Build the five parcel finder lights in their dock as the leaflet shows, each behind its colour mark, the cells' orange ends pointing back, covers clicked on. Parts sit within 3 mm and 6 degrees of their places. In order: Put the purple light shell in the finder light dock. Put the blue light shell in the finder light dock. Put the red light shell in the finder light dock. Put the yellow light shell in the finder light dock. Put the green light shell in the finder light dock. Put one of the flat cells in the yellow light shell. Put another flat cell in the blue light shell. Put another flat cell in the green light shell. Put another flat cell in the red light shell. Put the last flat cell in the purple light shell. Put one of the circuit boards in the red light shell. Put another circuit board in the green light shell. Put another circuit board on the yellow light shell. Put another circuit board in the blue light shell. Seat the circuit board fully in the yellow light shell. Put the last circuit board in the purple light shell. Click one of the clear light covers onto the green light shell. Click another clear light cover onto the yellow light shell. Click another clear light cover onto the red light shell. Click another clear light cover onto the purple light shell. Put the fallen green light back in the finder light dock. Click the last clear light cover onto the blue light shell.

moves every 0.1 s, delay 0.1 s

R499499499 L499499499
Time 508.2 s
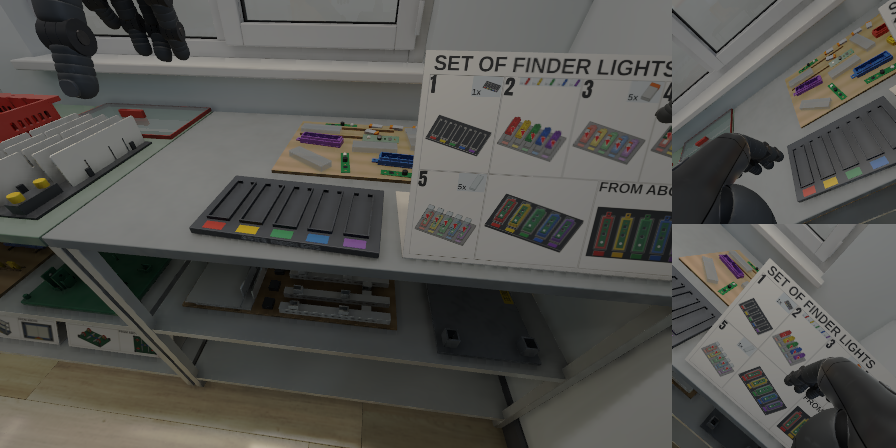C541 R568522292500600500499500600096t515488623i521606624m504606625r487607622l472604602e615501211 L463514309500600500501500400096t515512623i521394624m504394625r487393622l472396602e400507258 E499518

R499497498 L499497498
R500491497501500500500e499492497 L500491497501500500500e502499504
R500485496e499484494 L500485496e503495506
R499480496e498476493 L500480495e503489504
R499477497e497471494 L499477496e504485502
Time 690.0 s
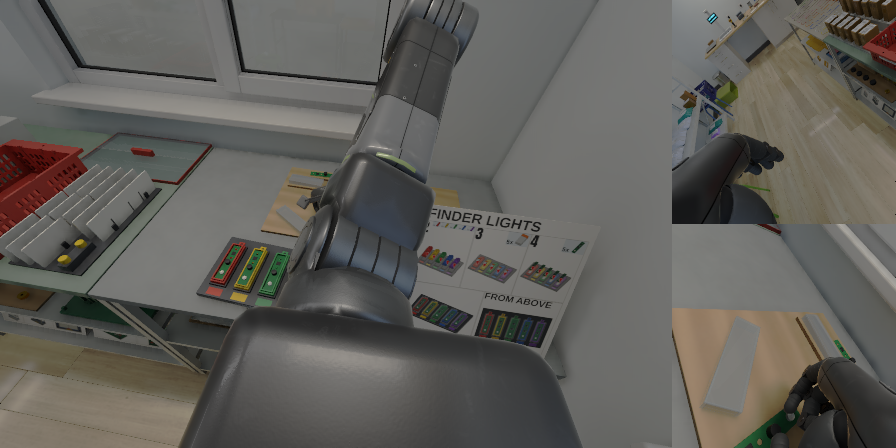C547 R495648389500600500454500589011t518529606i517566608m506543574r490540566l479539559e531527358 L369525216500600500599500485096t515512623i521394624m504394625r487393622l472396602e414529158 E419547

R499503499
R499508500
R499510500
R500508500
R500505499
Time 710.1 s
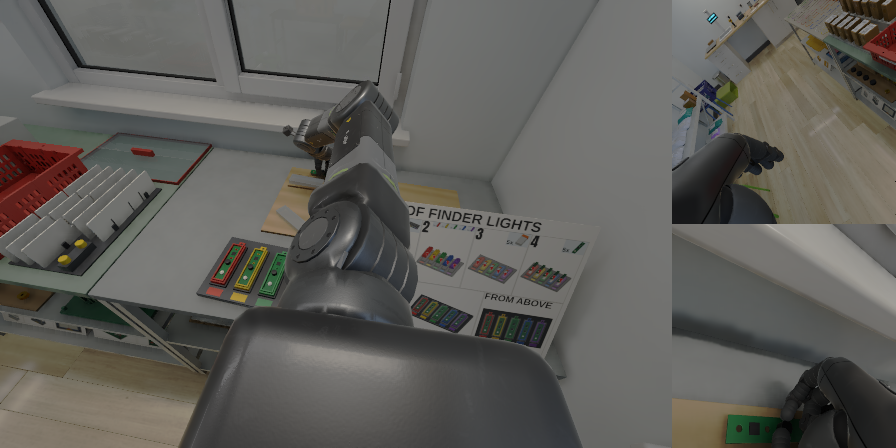C548 R496648448500600500561500579002t518534606i518557609m507543568r490541561l478540555e516560368 L369525216500600500599500485096t515512623i521394624m504394625r487393622l472396602e414529157 E419547

R501468463500514500500
R501478448500520500500e525481494
R501489438500525500500e519489495
R500497435499527500500t500503498i501496498m500501499r500501499
R500499434499528499500t500504498i501495498m500501498r500501498l500501499
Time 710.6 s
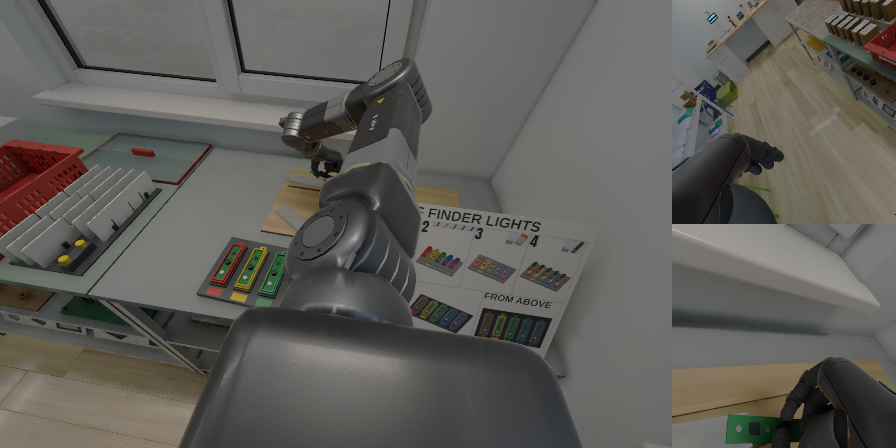C547 R497639422499600501585500552002t518534606i518557609m507544568r490541560l478540555e528550365 L369525216500600500599500485096t515512623i521394624m504394625r487393622l472396602e413529158 E419547

R501499434499527499500l500501498
R502500432498528500500t500505498i501494497m500500497r500501498
R501500432498528500500r500501498l501501498e506498498
R501500432499528500500e507502498
R501500433499527500500m500501499
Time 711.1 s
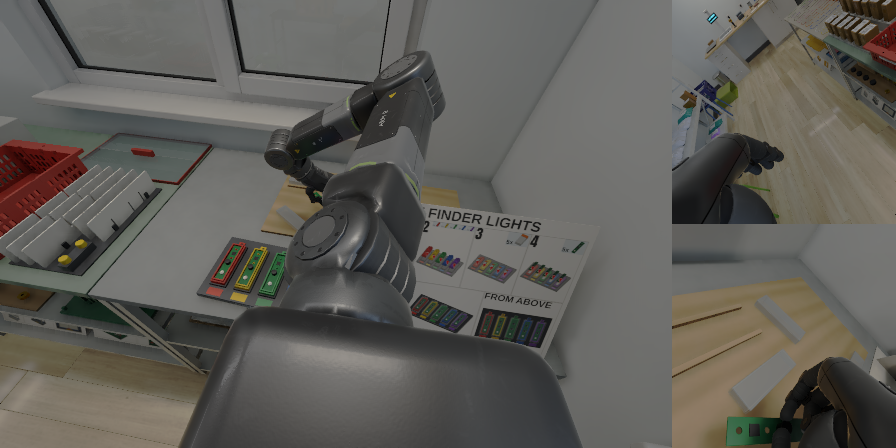C547 R497639389500600502600500507002t518534607i519557609m507544564r490542557l479542552e532549364 L369525216500600500599500485096t515512623i521394624m504394625r487393622l472396602e413529158 E419547

R501500433498528500500
R501499432498528500500
R501499432499528499500
R501500432499528499500
R501500434498527500500e505500498
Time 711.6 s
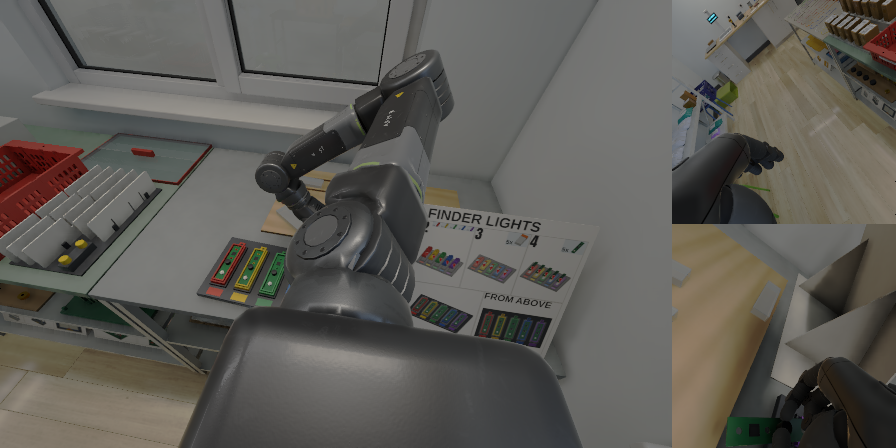C547 R497639355500600502592500460003t518534607i519557609m507545564r490542557l479542552e534547363 L369525217500600500599500485096t515512623i521394624m504394625r487393622l472396602e413529158 E419547

R501501440498525500500e506501498
R501503448499522500500
R500510466499515500500
R500515482
R500512493499503500500
